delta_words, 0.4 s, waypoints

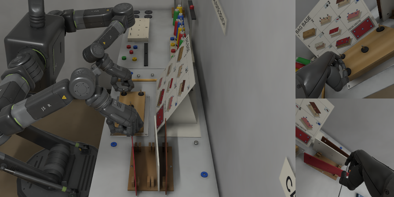R -82 670 748, 0 100 0, 100 0 -3, 9, tips 17 30 106, 17 65 108, 6 43 74, -10 40 66, -21 39 59. L -119 810 1178, 7 100 0, -100 7 3, 0, tips 18 -36 106, 19 -53 108, 7 -45 63, -10 -43 56, -22 -42 51. Base. Camera 862, -1 58 81, 100 2 0

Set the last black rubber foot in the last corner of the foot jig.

R right 0 open 1t500499500i500500499m500500500r500500500l499500500 L up 23 tipaway 0 open 4t500505501i499494500m500500501r500500500l500500500 B500500500
